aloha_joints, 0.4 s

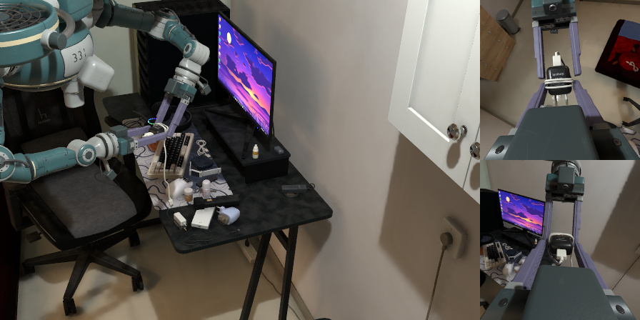R joints 24 39 -72 111 -157 0 -174, 292 74 1284, 38 92 -14, 93 -37 9, 54. L joints 56 52 -65 100 105 -73 -76, 305 104 1282, -16 -60 -78, -92 37 -10, 48. Torso joints 930. Camera 1054 -1220 2156, -31 78 -54, 92 38 3
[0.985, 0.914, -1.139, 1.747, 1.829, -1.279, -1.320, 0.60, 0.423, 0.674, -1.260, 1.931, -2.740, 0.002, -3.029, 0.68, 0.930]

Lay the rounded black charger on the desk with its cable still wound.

[0.972, 0.941, -1.130, 1.742, 1.833, -1.264, -1.320, 0.48, 0.372, 0.867, -1.246, 2.053, -2.735, -0.075, -3.020, 0.68, 0.930]
